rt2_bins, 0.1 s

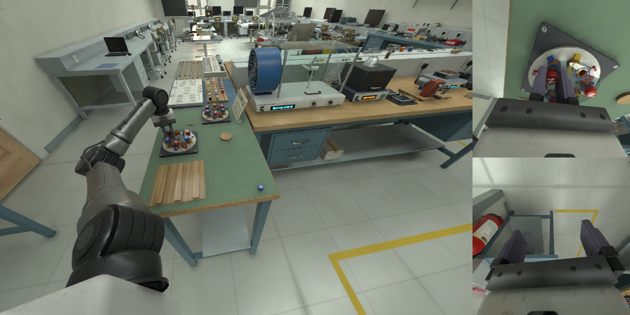R 363 -514 236, 0 0 -100, 0 100 0, 94. L 106 794 59, 0 0 -100, 100 6 0, 20. Base. Head 69 45. Camera 189 76 510, 25 67 -70, 93 -36 0

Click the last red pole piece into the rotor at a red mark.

0 128 128 128 128 128 128 0 128 128 127 128 128 128 251 128 128 128 128 128
